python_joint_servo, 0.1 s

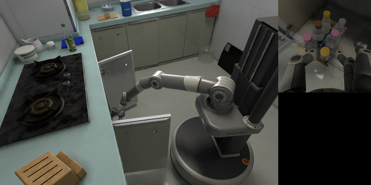R joints 34 93 4 46 45 54 -47, 773 -236 302, 53 45 -72, 67 -74 2, 23, tips 0 -24 175, 30 99 175, 0 23 178, -30 94 176. Torso joints 446. Base. Camera 508 660 1480, 1 -74 -68, -100 6 -8
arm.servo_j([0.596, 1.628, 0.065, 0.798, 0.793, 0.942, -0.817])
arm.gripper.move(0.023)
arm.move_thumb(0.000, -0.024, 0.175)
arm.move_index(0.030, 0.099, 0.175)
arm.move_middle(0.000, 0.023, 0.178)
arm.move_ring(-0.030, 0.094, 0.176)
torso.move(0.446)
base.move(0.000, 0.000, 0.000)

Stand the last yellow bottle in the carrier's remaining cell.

arm.servo_j([0.595, 1.628, 0.064, 0.797, 0.792, 0.942, -0.815])
arm.gripper.move(0.009)
arm.move_thumb(0.000, -0.006, 0.168)
arm.move_middle(0.000, -0.006, 0.165)
